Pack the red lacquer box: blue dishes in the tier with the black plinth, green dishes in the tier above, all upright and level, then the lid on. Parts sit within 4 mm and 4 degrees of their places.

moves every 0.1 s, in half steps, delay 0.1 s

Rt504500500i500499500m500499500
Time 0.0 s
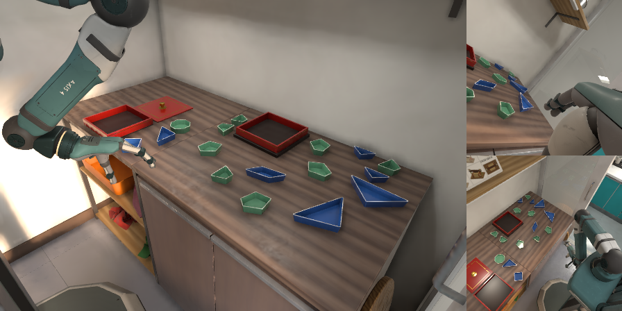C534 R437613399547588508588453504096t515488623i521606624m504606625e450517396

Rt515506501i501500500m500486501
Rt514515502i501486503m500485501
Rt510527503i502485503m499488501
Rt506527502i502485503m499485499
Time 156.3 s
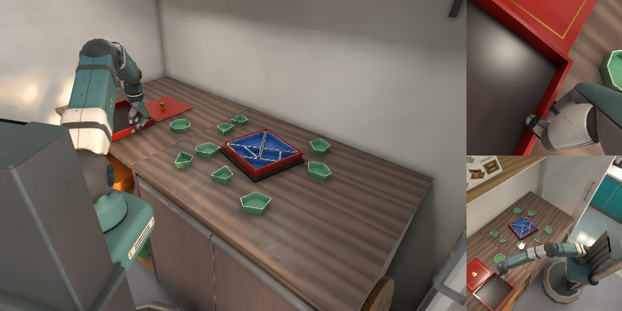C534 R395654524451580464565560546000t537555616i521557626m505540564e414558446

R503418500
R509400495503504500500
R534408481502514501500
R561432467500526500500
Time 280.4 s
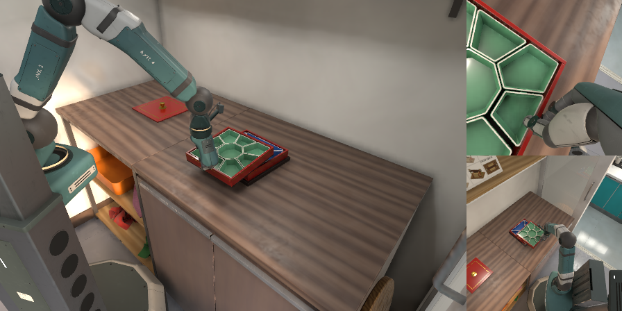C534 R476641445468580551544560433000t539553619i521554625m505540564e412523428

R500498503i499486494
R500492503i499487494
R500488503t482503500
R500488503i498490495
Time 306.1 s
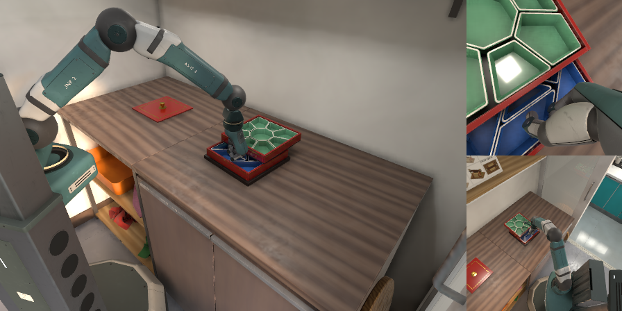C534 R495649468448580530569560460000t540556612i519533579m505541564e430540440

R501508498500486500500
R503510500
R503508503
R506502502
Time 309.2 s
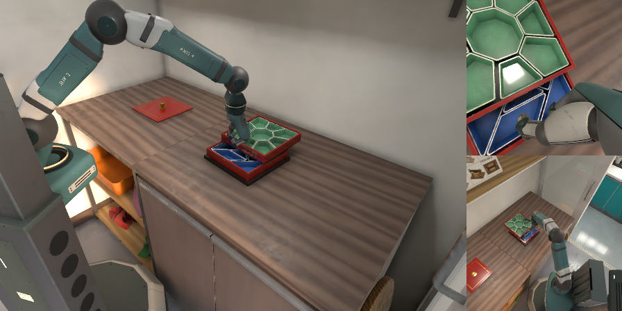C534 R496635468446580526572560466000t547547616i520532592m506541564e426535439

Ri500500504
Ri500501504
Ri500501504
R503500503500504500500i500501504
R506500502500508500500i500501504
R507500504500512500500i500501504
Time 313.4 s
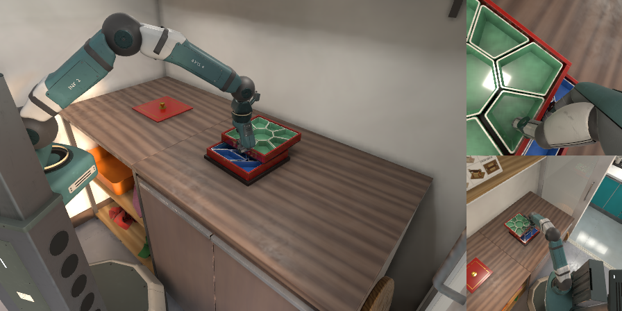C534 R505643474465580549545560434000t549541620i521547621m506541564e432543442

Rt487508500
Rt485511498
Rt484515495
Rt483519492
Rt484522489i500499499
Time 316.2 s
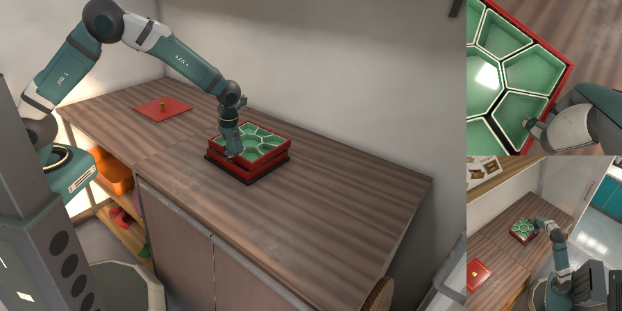C534 R494643465465580549546560435000t540549618i519547622m506541564e425534437

R501502496i500492495
R503502497501504498500
R500502497501506498500i499493495
R498502496500506500500
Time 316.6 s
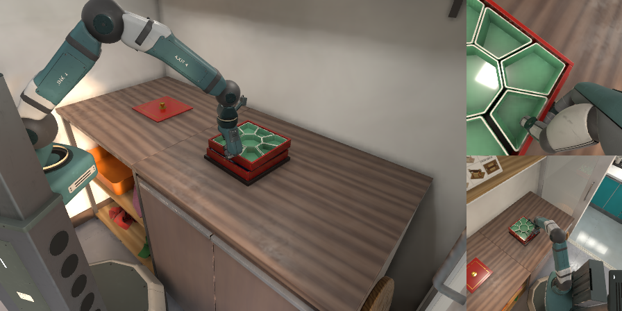C534 R494643464466580549546560435000t542549617i521547621m506541564e425534437

R497502495500506500500
R495502493500508500500i499491496
R494502492
R494502492500506500500i499492497
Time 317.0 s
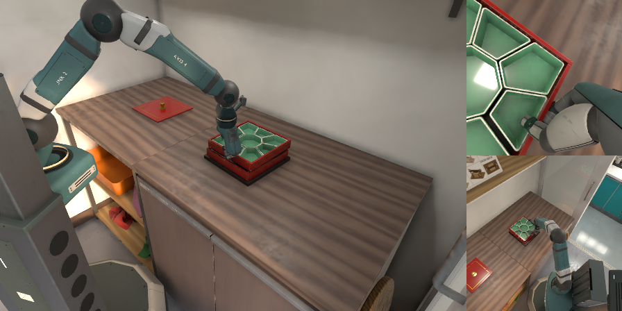C534 R494643464467580550544560433000t542549617i521548621m506541564e425533437

R495502493500506500500i499492497
R494502492500508500500
R494502492
R495502493500506500500
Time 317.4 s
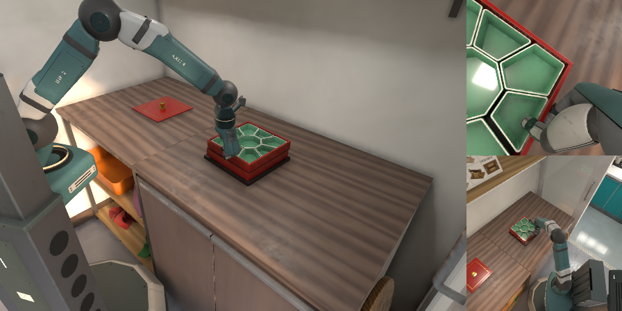C534 R493643463468580551542560432000t540549618i519547622m506541564e424533436

R495502493i501493496
Ri501494496
R497502495500504500500t484521490i501496497
R498502496i501495497
hold
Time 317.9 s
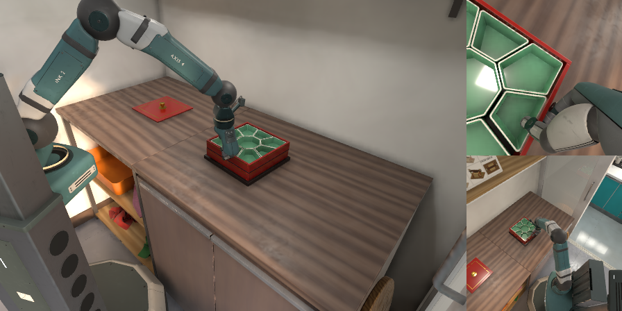C534 R492643463469580551541560432000t541549618i520548621m506541564e423532436

Ri500493496
Ri500492496
Ri499491496
Ri499490496
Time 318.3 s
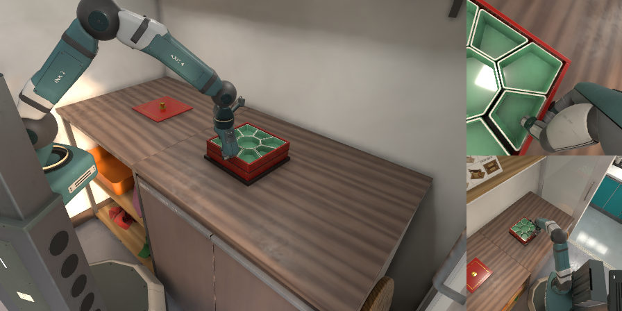C534 R492643463468580551541560432000t543549617i521548621m506541564e423532436

Rt487515494i500498499
Rt489513495i500499499
R500502500i500499499
hold
Rt489512496
Rt493508498i500499500
Rt493507498
Rt500500501
Rt500498501
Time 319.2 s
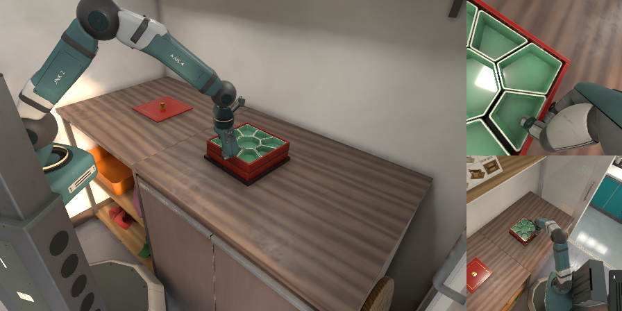C534 R492643463469580552541560431000t543548618i520548621m506541564e423532436

Rt501497501
R500502500t501495502
Rt501495502
hold
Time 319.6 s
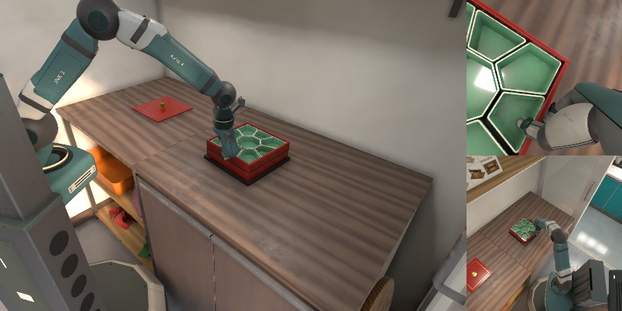C534 R492643463470580552540560431000t545545619i520547621m506541564e423532436

Rt501497501i500499500
Rt501500500
Rt500501500
hold
hold
Rt501495501
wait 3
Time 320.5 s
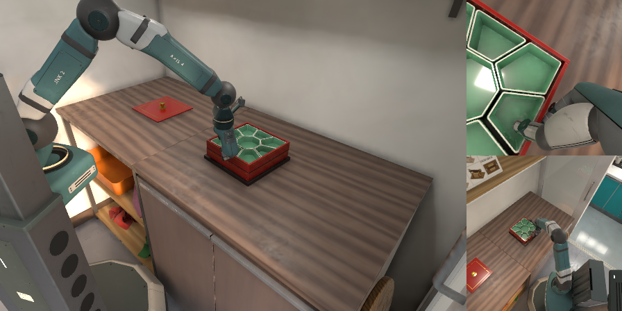C534 R492643463470580552540560431000t547539621i520547621m506541564e423532436

hold
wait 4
R498474499
R492454504
R467458530
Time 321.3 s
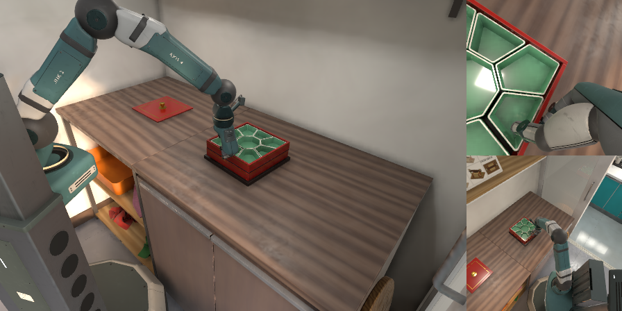C534 R492640463470580552540560431000t547537621i520547621m506541564e422531436

R444480555
R446494556
R460498539i500499500
R480500518
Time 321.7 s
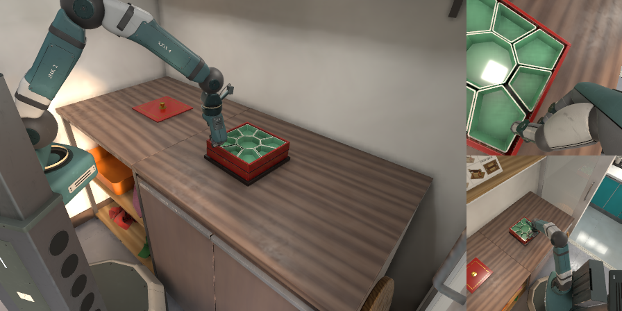C534 R482636472470580552540560431000t547537621i520546621m506541564e415526438

hold
R500500500
hold
R500502500
R502510501
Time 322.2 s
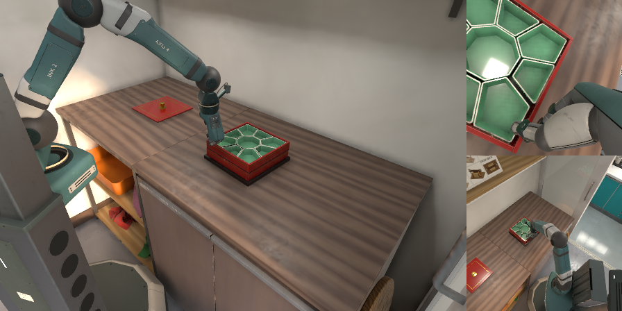C534 R480636474470580552540560431000t547537621i520545621m506541564e414526439

R502520501
R502526501
R500524500
R500520500
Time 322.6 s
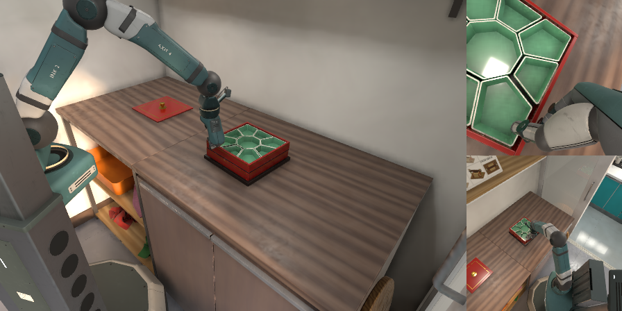C534 R481640474470580552540560431000t547537621i520545621m506541564e415527440

R500516500
R500512500
R498508499t501500500
R497504497
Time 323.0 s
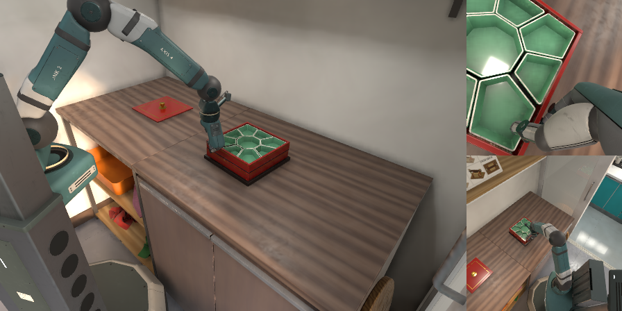C534 R481643474470580552540560431000t547537621i520545621m506541564e417528440

R497502497
R497500497t501502500
R497500497
hold
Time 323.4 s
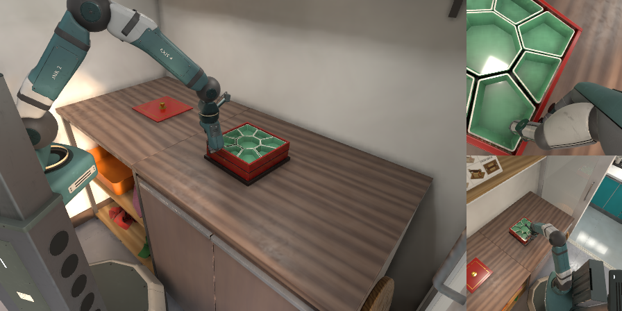C534 R480644473470580552540560431000t549537621i520545621m506541564e417528440

hold
Rt500499500
Rt500498500
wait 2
R498472499t501501499
R493444502500498500500
R478428526501478498500
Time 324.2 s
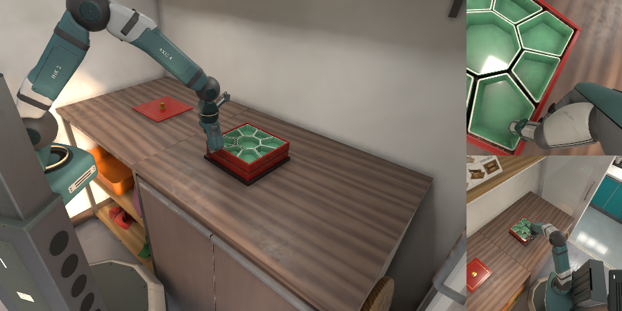C534 R480643473470580552540560431000t550536621i520545621m506541564e416527440

R462430559501454496500
R448446592502430494500t501500500
R441466609502418491500
R443480611502418491500
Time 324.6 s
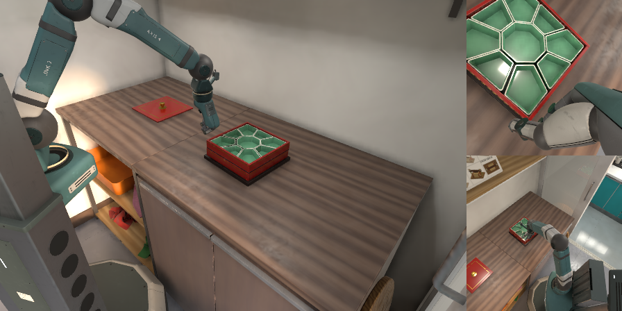C534 R472628483458581542560559447000t551537620i520545621m506541564e407522441

R447484602501426493500
R459488578501444496500
R472492552501462496500
R486496527501482498500
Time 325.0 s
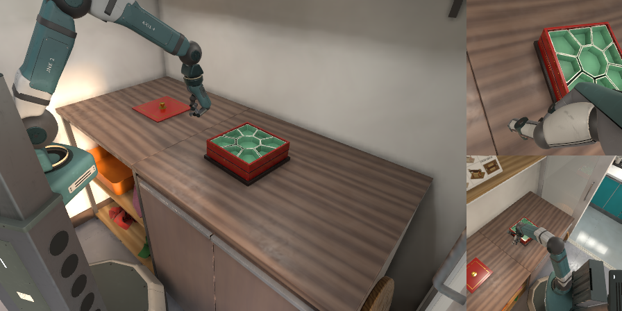C534 R461624503447583517582556485000t552537620i520545621m506541564e403522448

hold
R499500502500500500500
hold
Rt487497503i501516504m500495514
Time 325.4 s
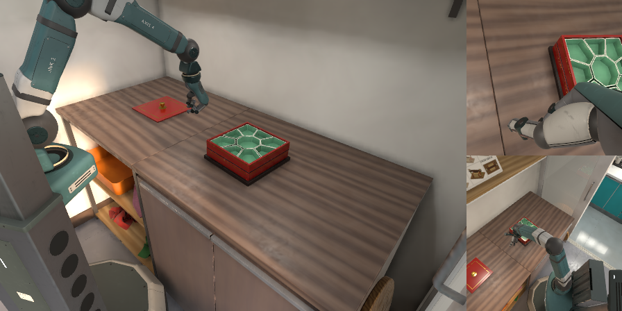C534 R459624506446583513583555492000t552537620i520545621m506541564e402522449

Rt464480504i501526504m499515551
Rt467469503i500537503m499543557
Rt481466501i500535502m499564540
Rt493470498i500532499
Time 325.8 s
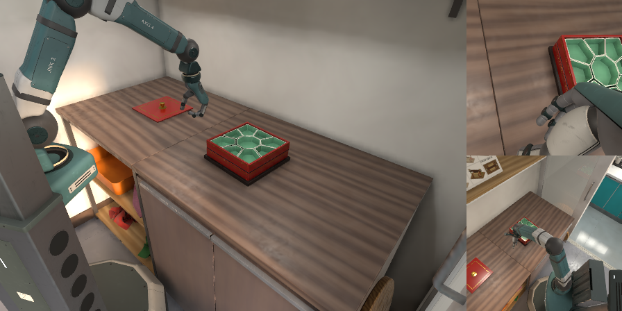C534 R459624506446583513583555492028t522520625i521572626m505553613e402522449

hold
Rm500512499
Rt499495499i500505499
hold
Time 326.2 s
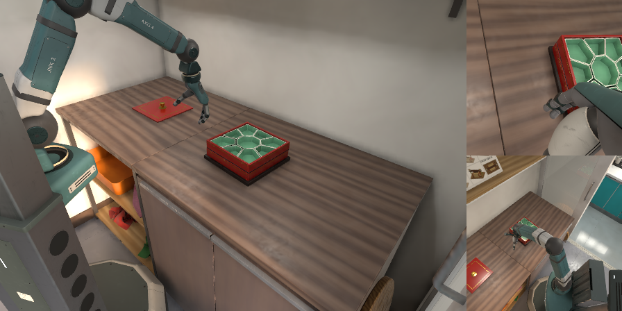C534 R459624506446583513583555492096t515490624i521603625m504603625e402522449

hold
R489504520501486498500t500515501i500488501m500489500
R478508542501470496500t500516501i500488501m500487500
R463514570499450494500t500514500i500488500m500488500
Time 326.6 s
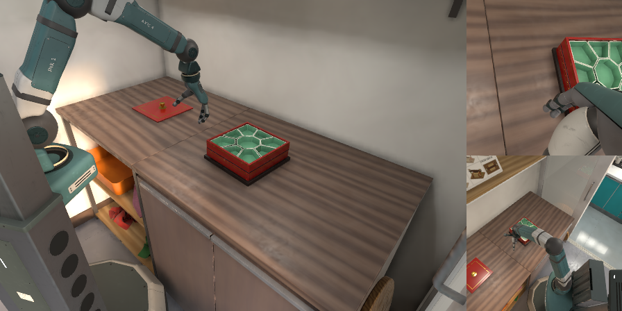C534 R458624508446584510584554497087t515496625i521597626m504599625e402523450

R452520590501436493500t500512500i500490499m500488500
R445522605502428491500t500514500i500489500m500488500
R440522611502424488500t500513500i500488500m500488500
R437522614502424488500t500504500i500489500m500489500
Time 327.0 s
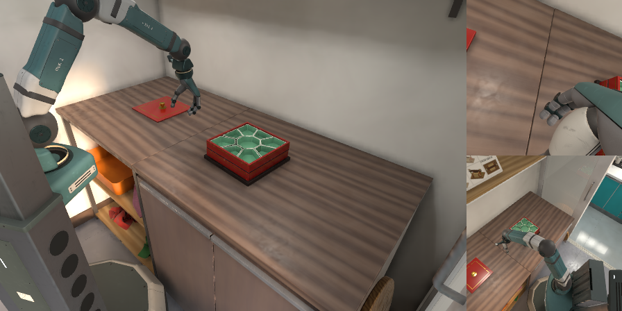C534 R448628526452586486579550536055t515513624i521583625m504583625e402526459

R436522616502424488500t500502500i500495500m500495500
R436522616503424487500t500502500i500497500m500496500
R435522617503426487500t500503500
R433520616503428487500t500503500i500496500
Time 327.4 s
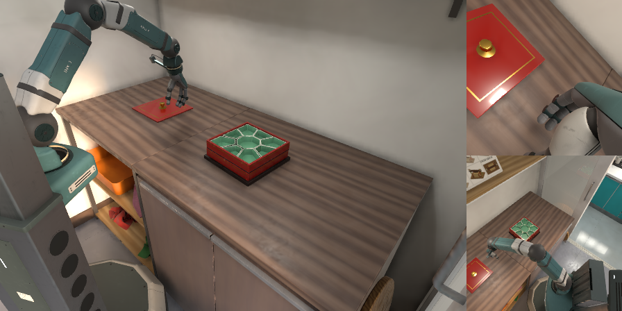C534 R437633549473590465551544574043t515518624i521575625m504575625e399534472

R430522616503428487500t500501500i500499500
R430522616504428485500
R433522613504432485500
R436520603504438485500
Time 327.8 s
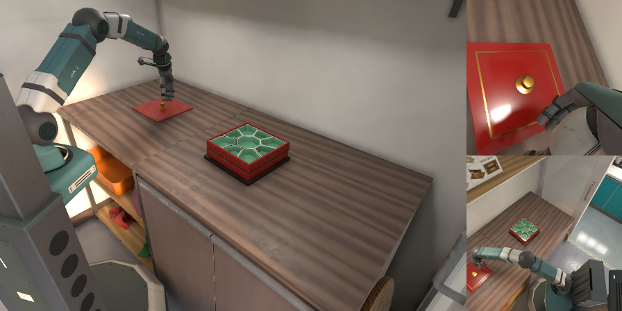C534 R424637572502592460512539591040t515519624i521574625m504574625e395546487

R443516588505448488500
R459512565505462491500
R473508542504474493500
R486504520
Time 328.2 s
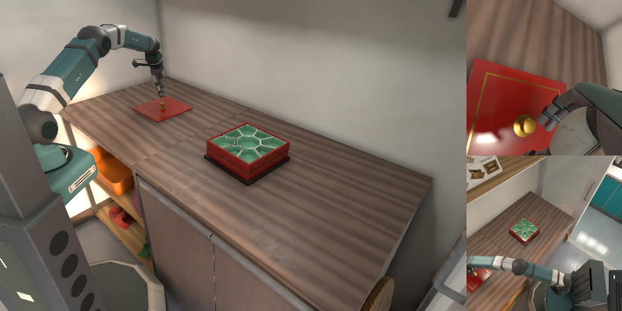C534 R415641589522591466483538591040t515519624i521574625m504574625e390560497

R494500508501496498500
hold
hold
R500518500
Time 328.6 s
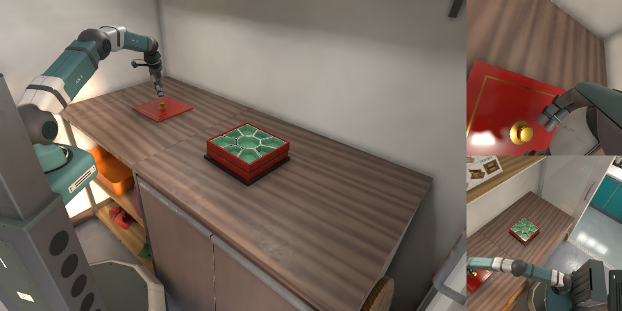C534 R414641590524591467480537591040t515519624i521574625m504574625e389563498

R500536500
R502544501
R502540501
R500538500
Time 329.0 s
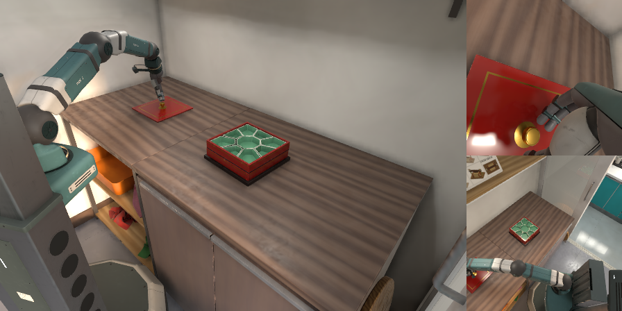C534 R414648591524591467481537591040t515519624i521574625m504574625e389565499

R500534500
R500520500
hold
Ri500502500
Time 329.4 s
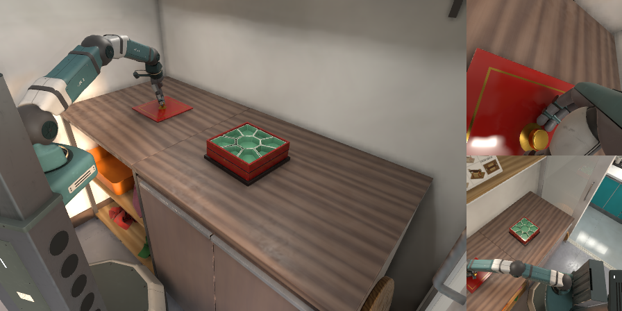C534 R414653591524592468481537591039t515519624i521572625m504574625e389568500

hold
Rt500505500i500497500m500495500
hold
Rt500505500m500495500
Rt500504500i500497501m500495500
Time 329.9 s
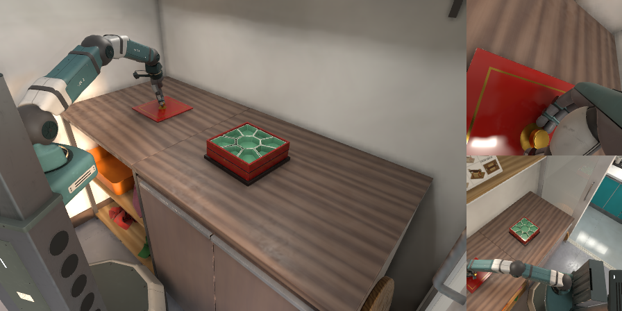C534 R414653591524592468481537591033t515523624i521570625m504571625e389568500

R501502498t500504500m500495500
Rt500504500i500496500m500495500
Rt499500500i500494500m500495500
Rt500499500m500498500
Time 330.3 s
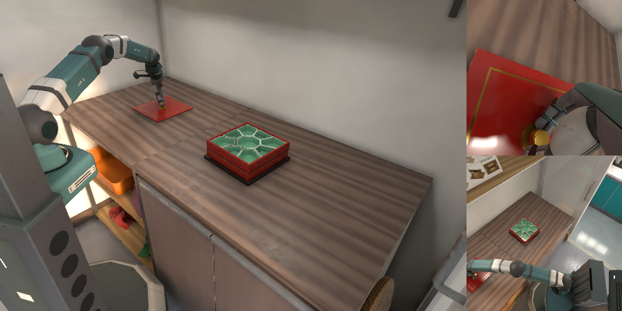C534 R414653591524592468481537591024t515526625i521566625m504565625e389568500

Ri500495500m499500500
Rt500503500i500499500m500499500
Rt501510498i500495498m500496499
Rt501517496i500491497m500494498
Rt501520494i500488496m500493497
Rt500513496i500492497m500495497
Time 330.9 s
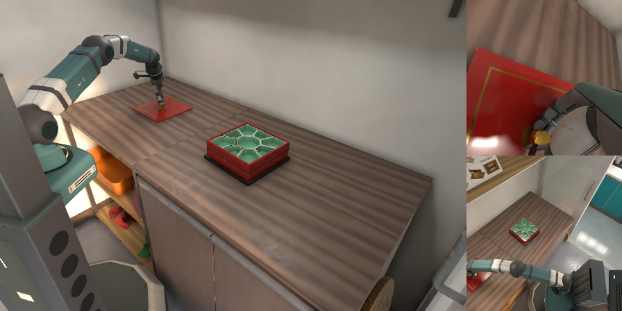C534 R414653590524591467481537591019t516528624i521561625m504563626e389568500

hold
Rm501495498
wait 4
R500496500
hold
hold
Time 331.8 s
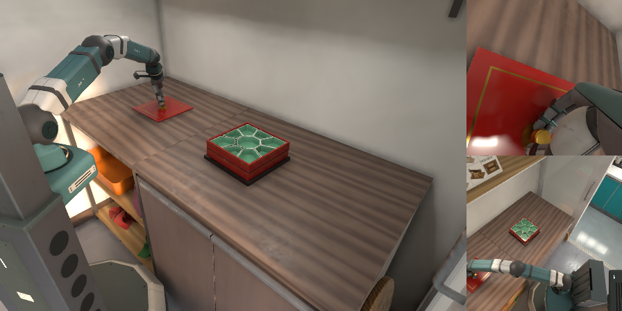C534 R414653591524591467481537591018t515529624i522560625m504563625e389568500

hold
R500472500
R500444500
R500412500t501513497m500493498
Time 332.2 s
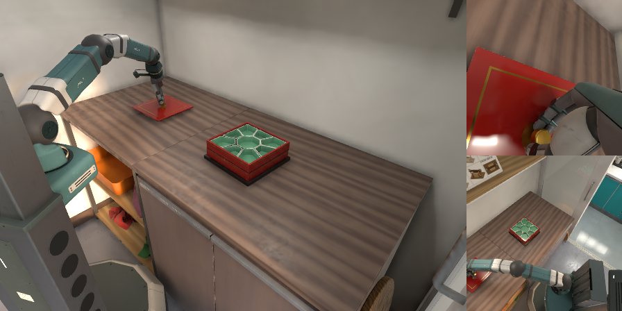C534 R414652591524591467481537591018t515529624i522560625m504563625e389567500

R501394498
R513390485499506502500t502515496i499491497m500493497
R530402467499512502500t502516495i499491497m500492496
R553432445500522503500t501516495i499490497
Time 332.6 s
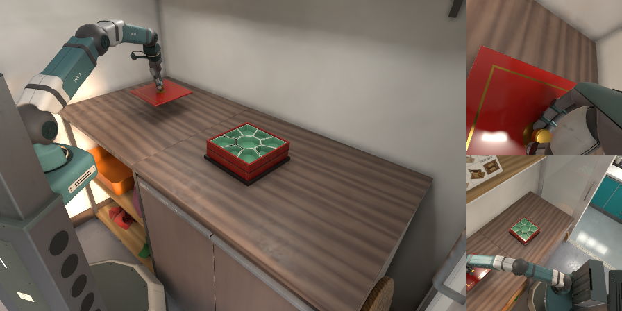C534 R415630589523592467483537591016t516530624i521559624m504563626e389559497

R573464428499528504500t501516495i499491497
R580484418499532504500
R583492415499534504500
R581494414499534504500
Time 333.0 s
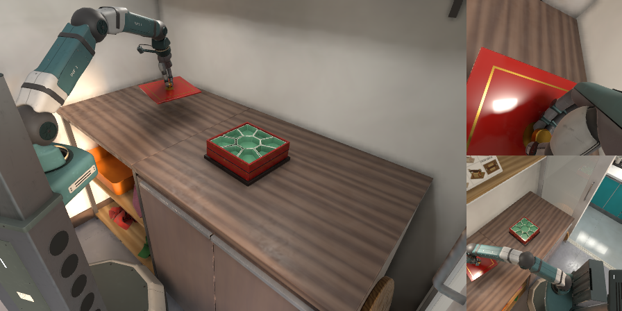C534 R429623574513592463500537593016t516530624i521559624m504562625e393546487

R581494414499534504500
R583494415501534506500
R581494417502536504500
R583494415502536504500
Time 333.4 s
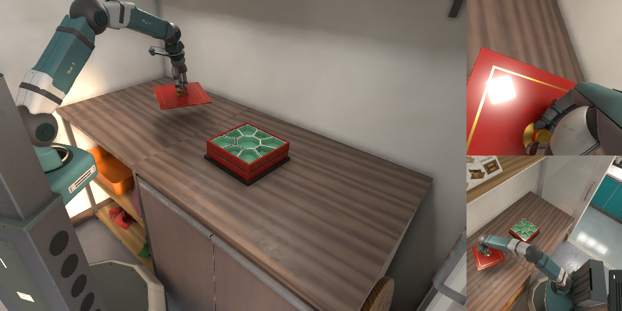C534 R444622558502592462520537591016t516530624i521559624m504562625e399538477

R581494414499536504500
R581494414499536504500
R581494414502536504500
R580494413502536504500
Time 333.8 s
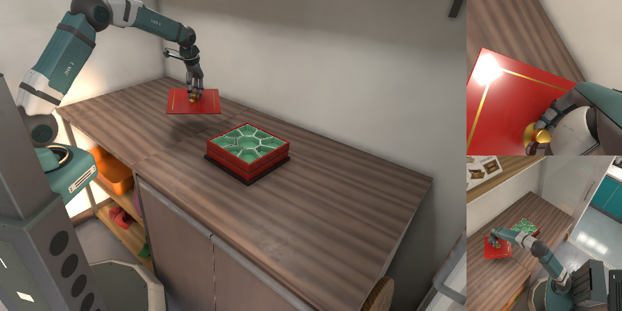C534 R462622539487592464544538581016t516530624i521559624m504562625e405534468

R581494414502536504500
R581494414502536504500
R581494414502536504500
R578494414502536504500
